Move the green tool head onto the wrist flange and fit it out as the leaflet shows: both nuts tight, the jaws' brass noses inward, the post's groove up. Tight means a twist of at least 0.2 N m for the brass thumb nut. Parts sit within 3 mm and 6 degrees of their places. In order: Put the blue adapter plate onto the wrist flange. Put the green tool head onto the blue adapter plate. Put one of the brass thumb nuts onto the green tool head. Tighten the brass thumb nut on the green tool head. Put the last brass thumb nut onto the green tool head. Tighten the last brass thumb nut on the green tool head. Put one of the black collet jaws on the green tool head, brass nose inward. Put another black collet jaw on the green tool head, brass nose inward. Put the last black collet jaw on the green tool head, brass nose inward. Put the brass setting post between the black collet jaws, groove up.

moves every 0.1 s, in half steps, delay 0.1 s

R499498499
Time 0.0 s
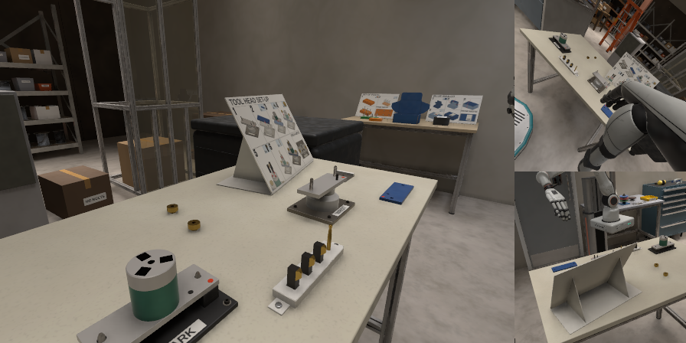C517 R642507372500600500407500537136t521485675i530648677m506649678r482650673l460647646e618421282

Ri499500500m500498500
Ri497500500m500473498r500485502l500497502
Ri494500500m501437479r501441491l502469509
Ri493500499m502425446r502418458l509424494
Rm503449441r503434425l510416453
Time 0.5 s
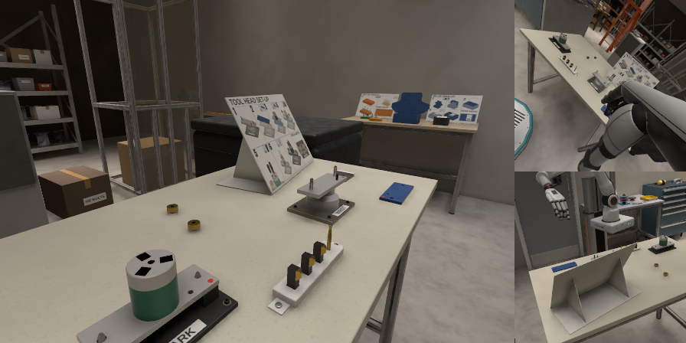C517 R642507372500600500407500537116t521484675i525648677m506596664r483603668l462622654e618421282

Rm502481461r502473443l505453435
Rr501495474l502490452
Rm500499491r501500496l500501485
Ri500501500m500500493r501500493l501500494
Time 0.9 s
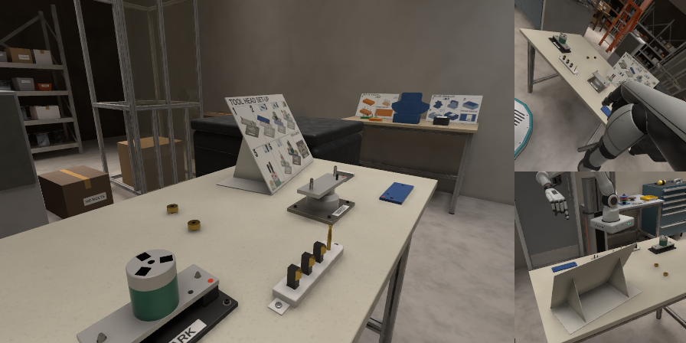C517 R642507372500600500407500538097t521484675i522643678m509562612r485556600l470555588e618421282

R491502510t500506501i500496500r500501494
R479508529497502500500t500511501i500490500
R466514553497504500500t500513501i500488500
R457518569496506502500t500513500i500489500
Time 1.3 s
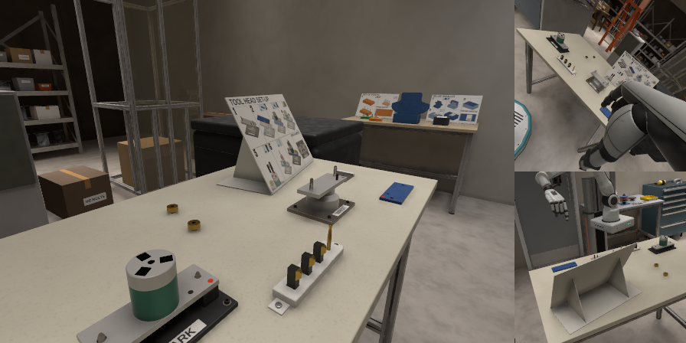C517 R639508377500600498408501538083t522493676i522635678m509562605r486557594l470555585e618422284

R453518576496508502500t500513500i500488500
R452520580496508502500t500512500i500489500
R452520580496508502500t500512500i500489500
R454522577497508500500t500511500i500488493
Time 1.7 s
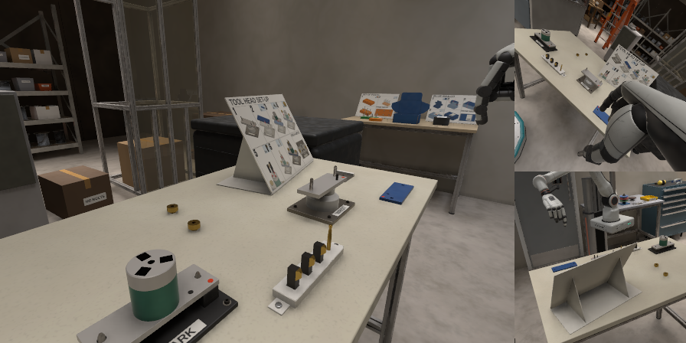C517 R630512394498600493410502543059t522510677i522619678m509562605r486557594l470555585e619428296

R454524577499510501500t500509498i500489489
R454528577497510503500t500509492i500496492
R457532574497510503500t501507494i500498499r500500499
R457538572497510503500t500509502i501490499m500500497r500500497l500501497
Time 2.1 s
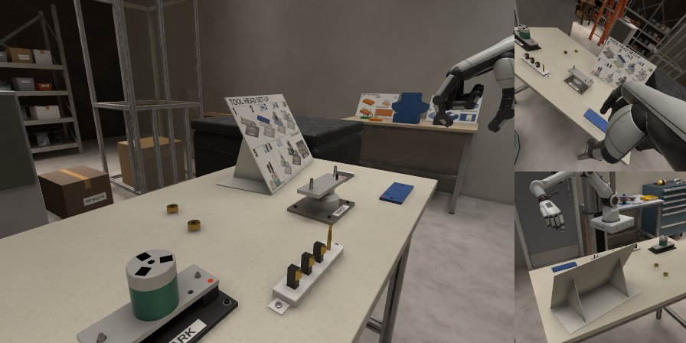C517 R620518411496599488413503549040t522524671i522607668m509562605r486557594l470555585e619437309

R458544570497510503500t499495505i499500498m500500501r500500499l500501500
R460552569497510503500t500497499m500500501r500500501l500500501
R463560561497510503500t500502492i499503500
R464566554497508503500t500513493i501491499m500500497r500501497l500500498
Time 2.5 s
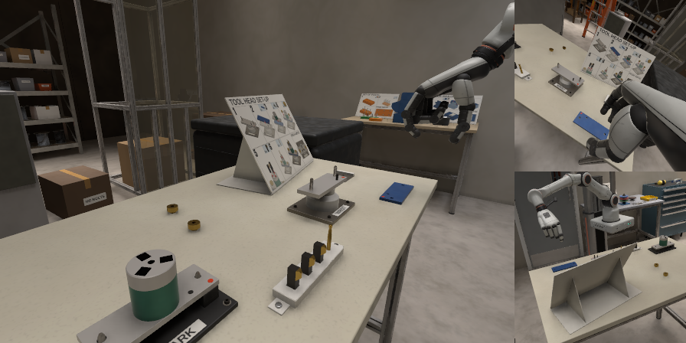C517 R612528426493598483417504555039t522524673i521606667m509562605r486557594l470556584e619451323

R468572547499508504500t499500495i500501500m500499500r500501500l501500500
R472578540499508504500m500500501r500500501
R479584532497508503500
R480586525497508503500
